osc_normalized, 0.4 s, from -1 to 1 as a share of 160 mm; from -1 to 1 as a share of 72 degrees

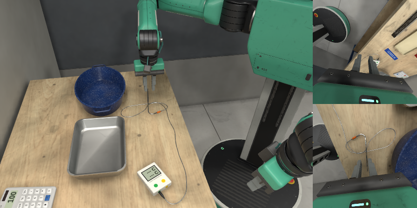R 382 -441 76, 0 0 -100, 69 -72 0, 20. L 657 63 191, -11 -31 -95, 94 -34 0, 22. Camera 1060 65 689, -63 -44 -64, -57 82 0

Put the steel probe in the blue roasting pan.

[-0.027, -0.023, -0.202, 0.003, 0.000, -0.022, 0.64, 0.003, -0.003, -0.002, 0.000, 0.000, 0.000, 0.59]
